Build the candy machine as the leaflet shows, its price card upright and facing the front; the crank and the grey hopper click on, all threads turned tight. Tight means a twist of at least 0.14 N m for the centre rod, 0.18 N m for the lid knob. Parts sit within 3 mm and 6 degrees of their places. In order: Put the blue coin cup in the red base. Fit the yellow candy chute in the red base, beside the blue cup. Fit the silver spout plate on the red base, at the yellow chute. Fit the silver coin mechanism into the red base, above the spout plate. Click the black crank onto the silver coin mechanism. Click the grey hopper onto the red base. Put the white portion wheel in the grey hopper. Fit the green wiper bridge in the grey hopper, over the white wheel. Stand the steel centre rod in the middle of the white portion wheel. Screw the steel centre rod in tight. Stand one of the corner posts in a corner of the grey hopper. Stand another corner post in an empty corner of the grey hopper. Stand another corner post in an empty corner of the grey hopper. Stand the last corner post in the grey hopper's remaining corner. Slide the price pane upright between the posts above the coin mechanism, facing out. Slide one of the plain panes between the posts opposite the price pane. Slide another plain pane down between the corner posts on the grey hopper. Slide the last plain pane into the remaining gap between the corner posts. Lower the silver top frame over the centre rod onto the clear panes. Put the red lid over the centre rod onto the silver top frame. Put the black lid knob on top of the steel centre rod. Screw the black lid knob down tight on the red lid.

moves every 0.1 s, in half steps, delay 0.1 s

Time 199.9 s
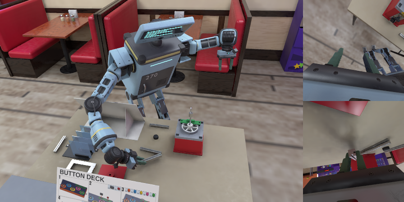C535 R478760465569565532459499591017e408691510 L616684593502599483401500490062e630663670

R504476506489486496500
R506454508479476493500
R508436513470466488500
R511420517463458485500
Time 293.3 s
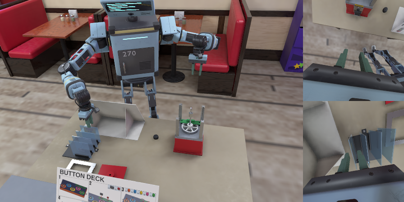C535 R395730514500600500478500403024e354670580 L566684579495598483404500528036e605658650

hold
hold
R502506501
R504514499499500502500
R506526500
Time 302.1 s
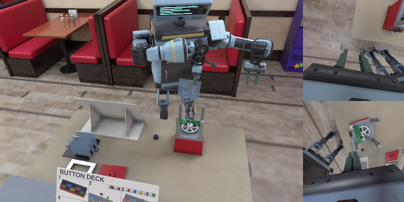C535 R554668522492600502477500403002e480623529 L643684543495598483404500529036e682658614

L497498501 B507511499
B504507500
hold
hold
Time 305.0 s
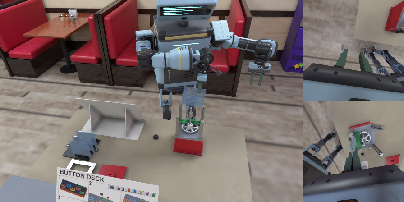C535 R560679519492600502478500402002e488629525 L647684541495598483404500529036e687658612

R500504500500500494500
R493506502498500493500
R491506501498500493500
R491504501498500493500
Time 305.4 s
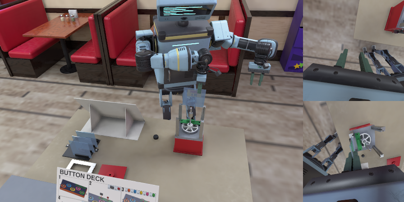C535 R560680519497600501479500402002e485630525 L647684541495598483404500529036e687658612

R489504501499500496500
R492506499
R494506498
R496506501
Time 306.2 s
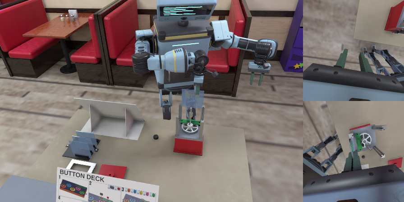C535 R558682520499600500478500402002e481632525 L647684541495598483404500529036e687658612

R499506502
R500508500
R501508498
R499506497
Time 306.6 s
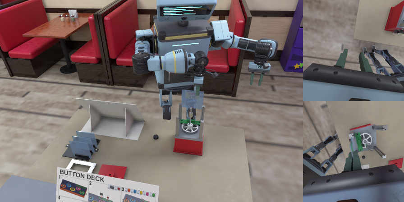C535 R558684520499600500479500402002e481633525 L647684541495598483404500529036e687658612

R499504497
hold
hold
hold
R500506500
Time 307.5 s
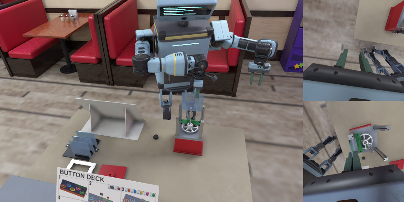C535 R558689520499600500479500402002e481634524 L647684541495598483404500529036e687658612

R500552500
R500552500
R500552500
R500546500
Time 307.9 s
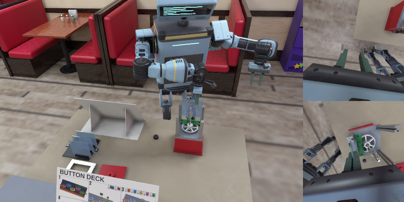C535 R558700520499600500479500402002e481640524 L647684541495598483404500529036e687658612

R499540502
R500530500
R500520500
R500512500
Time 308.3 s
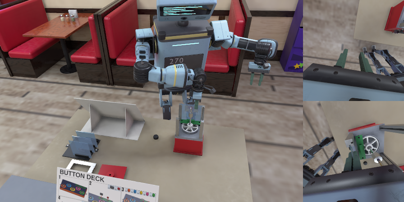C535 R558708520499600500479500402002e481645524 L647684541495598483404500529036e687658612

R500508500
hold
hold
R500502500500500500518
hold
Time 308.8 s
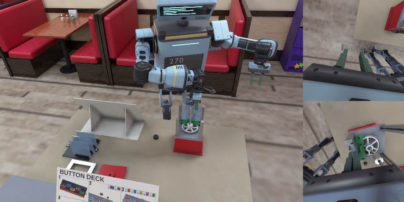C535 R558709520499600500479500402002e481646524 L647684541495598483404500529036e687658612

R500502500
hold
R500496500
R500486500
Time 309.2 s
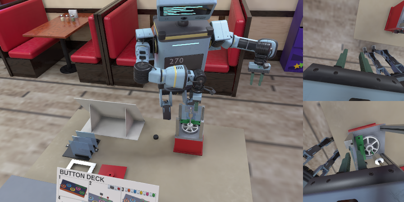C535 R558710520499600500479500402020e481647524 L647684541495598483404500529036e687658612

R500472500
R500460500e498472499
R500460500
R500468500
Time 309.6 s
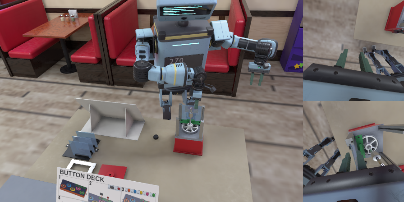C535 R558704520500600500479500402020e481643524 L647684541495598483404500529036e687658612

R500482500
R500492500
hold
hold
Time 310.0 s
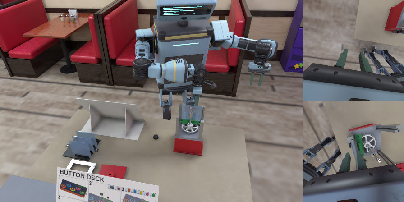C535 R558700520499600500479500402020e481641524 L647684541495598483404500529036e687658612

R488498498
R472494497
R449488493
R429484493
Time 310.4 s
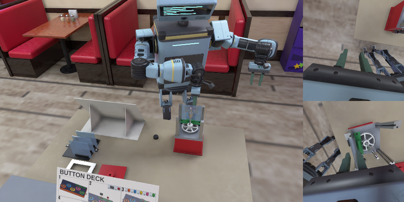C535 R554699519499600500479500402020e478640524 L647684541495598483404500529036e687658612

R408480490
R396478490e400484521
R392478489e397484528
R391480490e399488535
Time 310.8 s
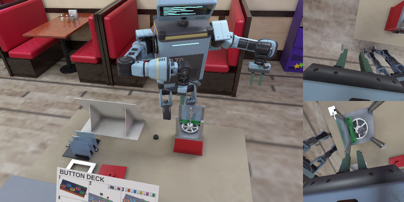C535 R533694517500600500479500402020e460638527 L647684541495598483404500529036e687658612

R389484490e401494542
R390488488500500500503e405498550
R390494488e412502554
R389496490e416502560
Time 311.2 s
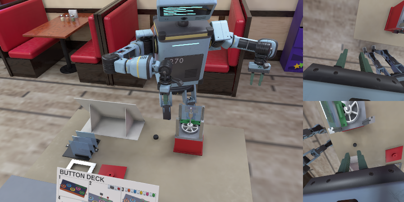C535 R510691515500600500479500402023e438637536 L647684541495598483404500529036e687658612

R389500490e424504563
R390498488
R390500488
R387500489
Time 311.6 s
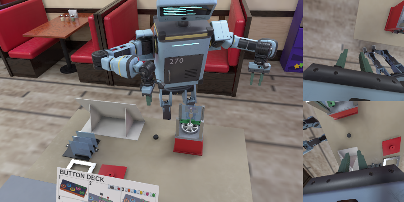C535 R486691512500600500479500402023e421638550 L647684541495598483404500529036e687658612

R389500490
R390500488
R390500488
R389502490
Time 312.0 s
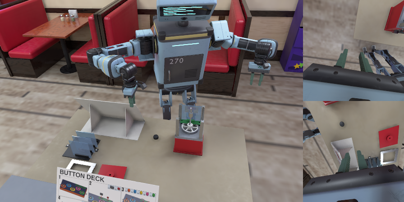C535 R462691510501600500479500402023e410640565 L647684541495598483404500529036e687658612

R389506490
R394512489499502502500
R398528489
R405542489
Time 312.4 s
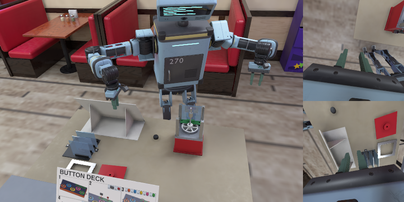C535 R438693508500600500478500402023e404641576 L647684541495598483404500529036e687658612

R410556491500500500500
R414566492
R418574491
R419576489
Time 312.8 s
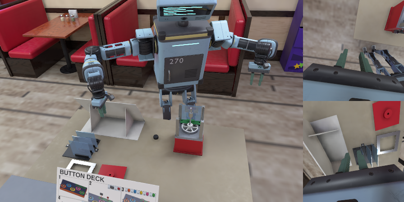C535 R419706506500600500478500402023e402643581 L647684541495598483404500529036e687658612

R421578490
R423576491e506506481
R430568493
R439554492
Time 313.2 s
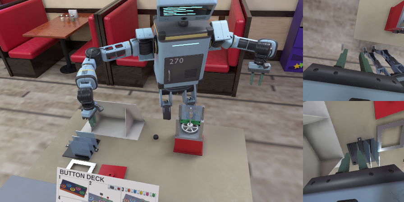C535 R401722504500600500478500402023e403645579 L647684541495598483404500529036e687658612

R459542497
R474526495
R488512498
hold
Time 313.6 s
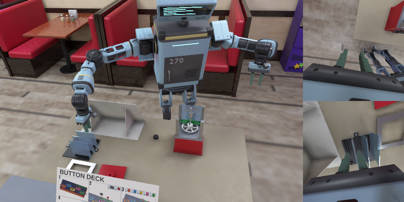C535 R393730503500600500478500402023e405647575 L647684541495598483404500529036e687658612

hold
hold
R501508498
R501516496503502499500
R501524496
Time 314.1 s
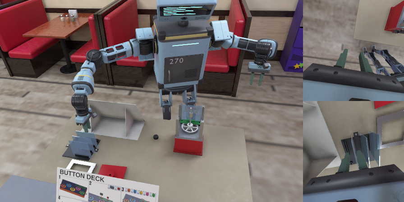C535 R393731503500600500478500402023e405648574 L647684541495598483404500529036e687658612

R501530496503500499500
R498532499502500501500
R500530500
R499522502
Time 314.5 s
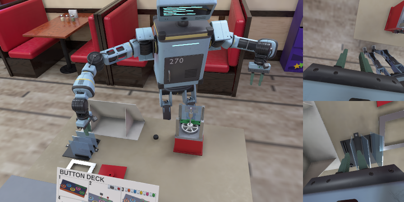C535 R393737502500600502477502403023e407650571 L647684541495598483404500529036e687658612

R500514500
hold
hold
R500500500500500500477
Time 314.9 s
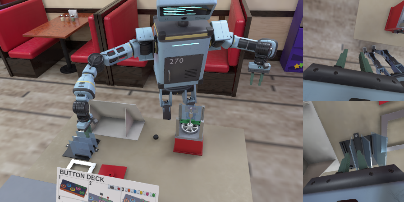C535 R393740503500600502477502403023e408651570 L647684541495598483404500529036e687658612

hold
hold
hold
hold
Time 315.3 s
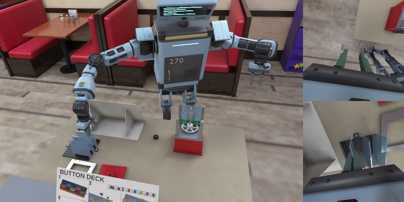C535 R393740503500600502477502403002e408651570 L647684541495598483404500529036e687658612

R501492498
R501482498
R500470500
R500462500
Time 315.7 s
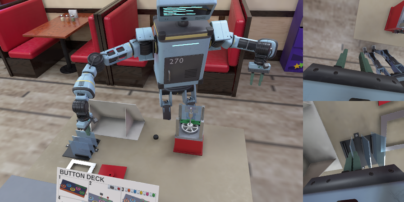C535 R393738503500600502477502403002e407651570 L647684541495598483404500529036e687658612

R498466499
R500476500
R500488500
hold
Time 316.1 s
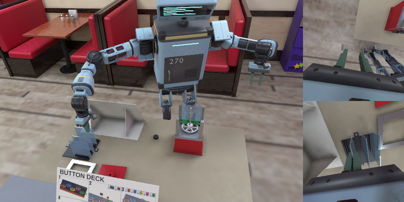C535 R393731503500600502477502403002e406649573 L647684541495598483404500529036e687658612

hold
hold
R506490500
R515476499
R526456498
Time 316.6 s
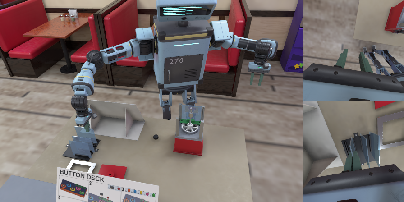C535 R394730503500600502477502403002e406648573 L647684541495598483404500529036e687658612

R535438497
R546422496499500502500
R553412495
R554410495
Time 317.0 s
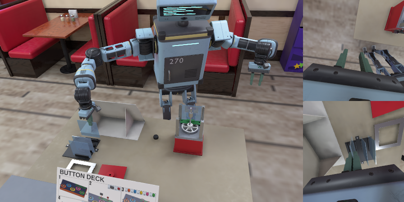C535 R403716502499600501477501403002e404645577 L647684541495598483404500529036e687658612

R553408495502500501500
R555408493
R555408493e506478483
R554410495501498503500
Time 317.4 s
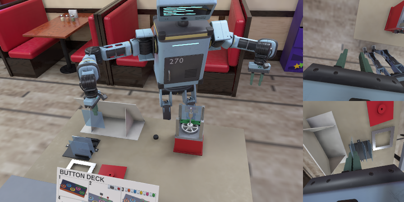C535 R414696501499600501477501403002e404642577 L647684541495598483404500529036e687658612

R554408495
R557410494
R559416493
R566428493
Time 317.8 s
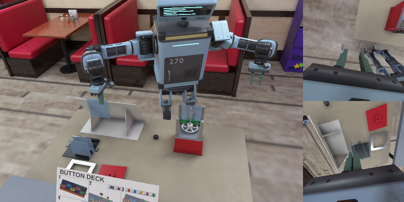C535 R426676499498600502478501403002e406637572 L647684541495598483404500529036e687658612

R575442492499500502500
R585464491
R596480490e529480459
R603492491502500501500e535480453
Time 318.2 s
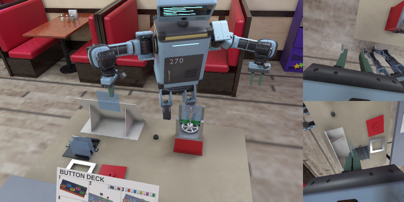C535 R443665498497600501478501403002e411633564 L647684541495598483404500529036e687658612

R607496490e540482450
R608502488
R606500487500500500500
R605502489499500502500
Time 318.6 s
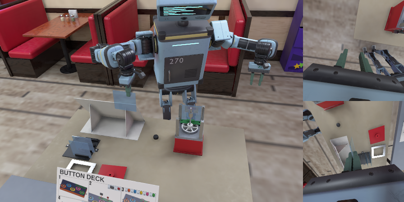C535 R466665495496600502478501403002e419630553 L647684541495598483404500529036e687658612

R607500490
R607498490e565484450
R605500489500498500500e569482454
R605500489e574486456
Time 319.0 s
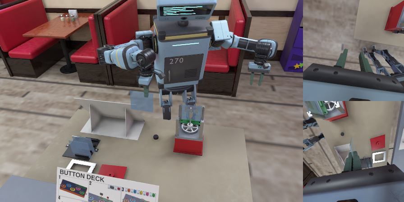C535 R489665493495600502478501403002e432627542 L647684541495598483404500529036e687658612

R607504490e581492456
R607504490499500502500e583492461
R605512489e586496464
R605516489e589500469
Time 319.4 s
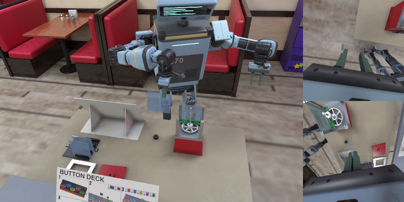C535 R512666491494600502478501402002e449625532 L647684541495599484404500529036e687658612

R605518489e591502476
R603522491
R601522490499500502500
R592520489
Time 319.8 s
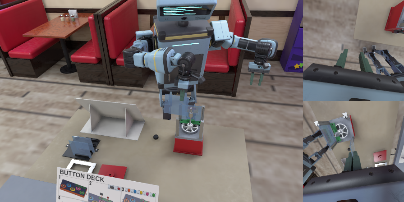C535 R534670489493600502478501402002e469625527 L647684541495598483404500529036e687658612

R578516493
R556512496
R535508497
R516504497
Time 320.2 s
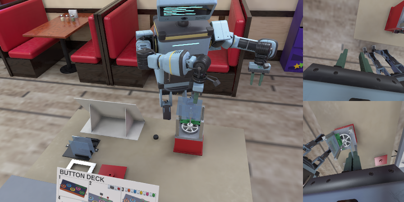C535 R550673487492600502478500402002e487627525 L647684541495598483404500529036e687658612

hold
hold
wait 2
R500504500
R500508500
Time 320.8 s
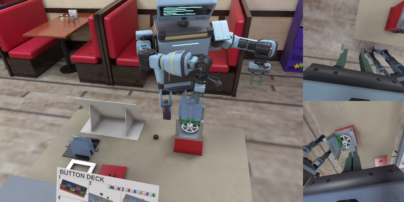C535 R551674487493600502478500402002e489628525 L647684541495598483404500529036e687658612

R498512499499500502500
R498516499
R502516501
R504512499e506500500
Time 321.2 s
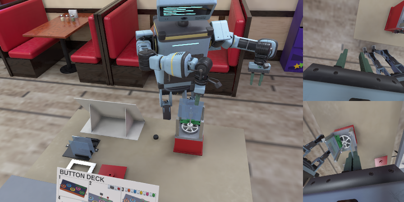C535 R551676487492600502478500402002e489629525 L647684541495598483404500529036e687658612

R509506499e512496502
R511502498
R509504499501500498500
R507504498499500496500
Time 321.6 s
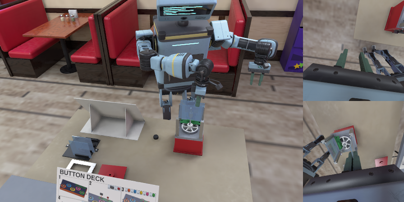C535 R552678487492600502478500402002e491629526 L647684541495598483404500529036e687658612

R500504500498500493500
R493506502499500491500
R489506501498500493500
R489506501500500494500
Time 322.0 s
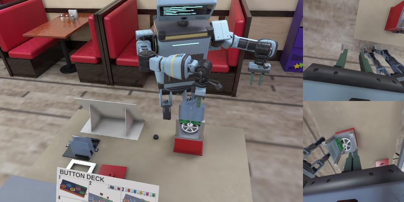C535 R553679487497600501478500402002e488630525 L647684541495598483404500529036e687658612

R490504499499500496500
R492506499
R496504501
R497506501
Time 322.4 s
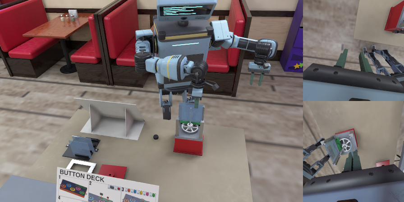C535 R550680486500600500478500402002e483632525 L647684541495598483404500529036e687658612

R499506504
R501506504
R501506504
R501508503
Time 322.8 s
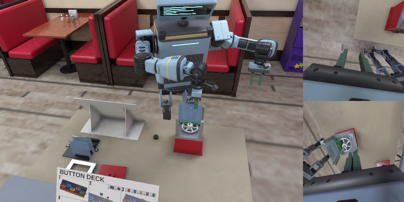C535 R550681487500600500478500402002e483632525 L647684541495598483404500529036e687658612

R500508500
R501508498
R501506498
R500504500
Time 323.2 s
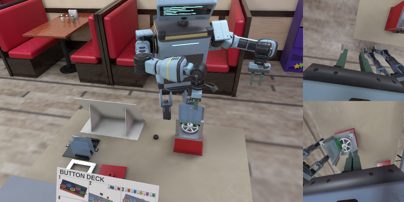C535 R550683487500600500478500402002e483633525 L647684541495598483404500529036e687658612

hold
hold
hold
R501508498
R500518500
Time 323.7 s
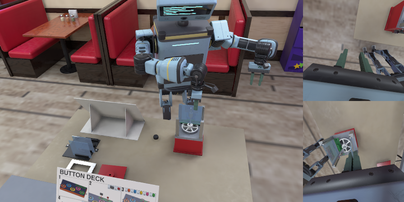C535 R550684487500600500478500402002e483634525 L647684541495598483404500529036e687658612

R500532500
R498542499
R500550500e499520497
R500550500e501518498
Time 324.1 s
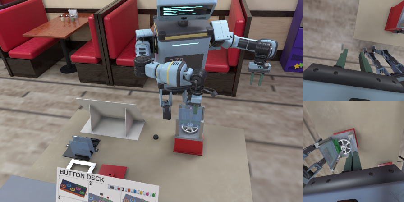C535 R550692487500600500478500402002e482637524 L647684541495598483404500529036e687658612

R500550500
R500550500
R500548500
R500542500
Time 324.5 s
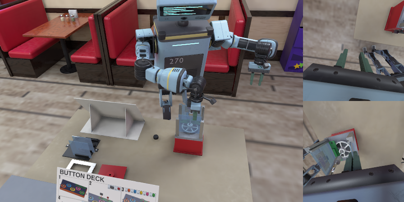C535 R550703487500600500478500402002e482642524 L647684541495598483404500529036e687658612

R500530500
R499520502
R500512500
R500508500
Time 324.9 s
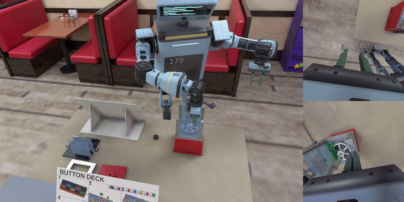C535 R550708487500600500478500402002e483646524 L647684541495598483404500529036e687658612

hold
hold
R500502500500500500518
hold
R500502500
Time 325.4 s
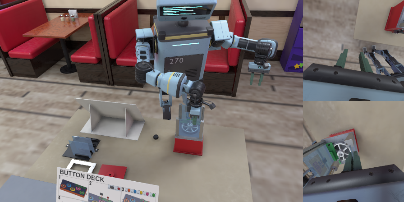C535 R550709487500600500478500402010e483646524 L647684541495598483404500529036e687658612

hold
R500494500
R500486500
R500474500
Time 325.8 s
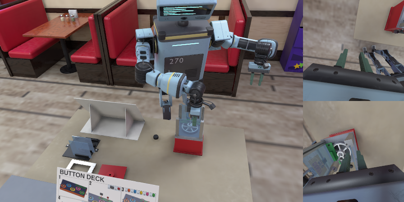C535 R550709487500600500478500402020e483646524 L647684541495598483404500529036e687658612

R500462500
R500458500
R500466500
R500482500e502484501
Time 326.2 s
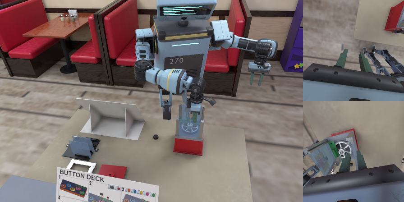C535 R550702487500600500478500402020e482643524 L647684541495598483404500529036e687658612

Re503488499
R500498500
hold
hold
